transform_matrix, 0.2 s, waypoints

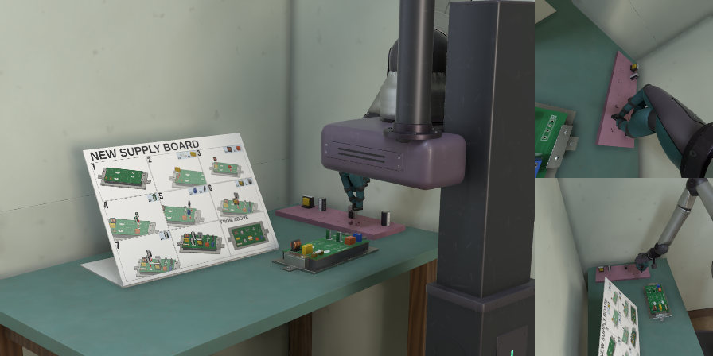R 483 -261 89, -3 -21 -98, 99 -16 1, 0, tips 15 37 124, 16 55 126, 7 44 69, -10 40 61, -22 40 56. Base. Camera -822 1010 513, 78 -59 -20, -60 -80 0
matrix: 0.158 0.987 -0.028 0.483 0.964 -0.160 -0.214 -0.261 -0.215 0.006 -0.977 0.089; gripper: 0.000; thumb: 0.015 0.037 0.124; index: 0.016 0.055 0.126; middle: 0.007 0.044 0.069; ring: -0.010 0.040 0.061; little: -0.022 0.040 0.056
base: 0.000 0.000 0.000

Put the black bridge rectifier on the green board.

matrix: -0.423 0.900 0.101 0.463 0.882 0.435 -0.183 -0.229 -0.208 0.012 -0.978 0.088; thumb: 0.016 0.041 0.123; index: 0.017 0.051 0.124; middle: 0.006 0.044 0.069; little: -0.021 0.040 0.056
